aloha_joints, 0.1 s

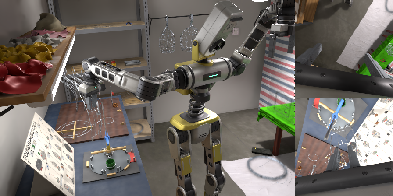R joints 107 44 61 104 -106 -93 -2, -29 -606 319, -16 -9 -98, 50 -87 0, 21. L joints 159 20 -127 74 -30 105 -139, 379 136 532, 0 0 -100, 0 100 0, 110. Torso joints 483. Base. Camera 1060 -842 791, -83 41 -38, 46 89 -6
[2.767, 0.342, -2.221, 1.298, -0.521, 1.835, -2.429, 1.00, 1.859, 0.761, 1.073, 1.812, -1.845, -1.618, -0.035, 0.19, 0.483, 0.000, 0.000, 0.000]

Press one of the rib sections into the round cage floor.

[2.767, 0.343, -2.221, 1.298, -0.521, 1.835, -2.429, 1.00, 1.777, 0.750, 1.148, 1.730, -1.839, -1.645, 0.379, 0.00, 0.483, 0.000, 0.000, 0.000]
